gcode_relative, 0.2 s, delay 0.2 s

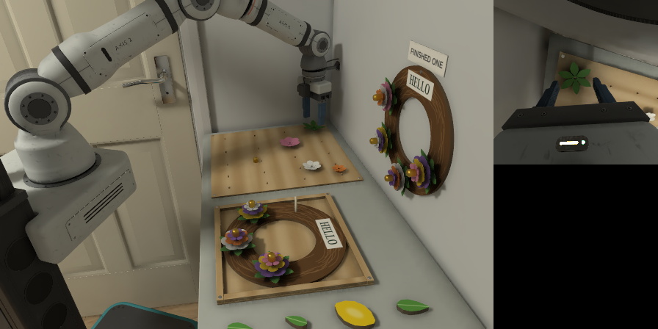R 589 -470 42, 0 -1 -100, -70 -71 0, 66. Base. Camera -473 -663 499, 81 33 -50, 33 -94 -8

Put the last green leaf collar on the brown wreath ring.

G91 G1 X0.4 Y0.0 Z-0.3
